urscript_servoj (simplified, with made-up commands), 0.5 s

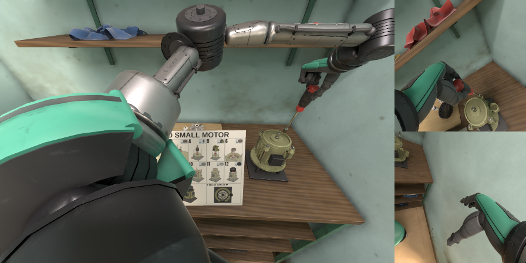R joints 113 105 -58 127 -72 99 -161, 259 -376 481, 0 0 -100, 99 14 0, 96, tips 15 -12 123, 21 106 124, 4 106 125, -13 107 122, -28 104 102. L joints 117 34 -110 82 64 -90 98, 614 239 386, 19 9 -98, -60 -77 -19, 14, tips 14 -27 124, 15 -67 125, 7 -45 63, -10 -43 56, -22 -42 51. Torso joints 416. Base. Head 57 39. Camera 50 72 587, 42 65 -63, 84 -55 -1
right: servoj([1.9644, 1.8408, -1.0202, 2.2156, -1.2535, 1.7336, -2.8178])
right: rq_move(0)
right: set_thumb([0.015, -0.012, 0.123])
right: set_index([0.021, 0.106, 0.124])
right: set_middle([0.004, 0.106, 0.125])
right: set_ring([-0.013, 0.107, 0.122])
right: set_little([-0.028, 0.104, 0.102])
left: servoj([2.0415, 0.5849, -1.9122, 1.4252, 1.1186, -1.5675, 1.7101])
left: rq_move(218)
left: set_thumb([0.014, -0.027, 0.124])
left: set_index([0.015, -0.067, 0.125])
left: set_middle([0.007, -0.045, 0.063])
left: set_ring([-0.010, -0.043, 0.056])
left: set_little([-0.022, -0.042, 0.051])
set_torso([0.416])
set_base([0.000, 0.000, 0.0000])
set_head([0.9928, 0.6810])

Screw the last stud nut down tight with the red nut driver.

right: servoj([1.9639, 1.8389, -1.0201, 2.2154, -1.2546, 1.7337, -2.8169])
left: servoj([2.0352, 0.7259, -1.8708, 1.5224, 1.1315, -1.3489, 1.3531])
left: rq_move(255)
left: set_thumb([0.018, -0.064, 0.108])
left: set_index([0.022, -0.029, 0.108])
set_head([0.9915, 0.6810])
